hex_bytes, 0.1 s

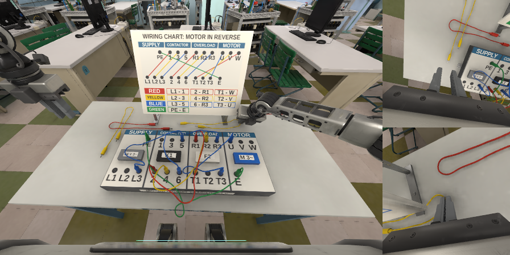R 256 480 444, -7 91 41, 99 13 -11, 2. L -399 282 293, 0 100 -1, 100 0 0, 21. Base. Head 0 50. Camera 497, 0 77 64, 100 0 0

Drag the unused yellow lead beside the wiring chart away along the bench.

81480D7D6800800800FEF800800800800800800CE3800800800800800
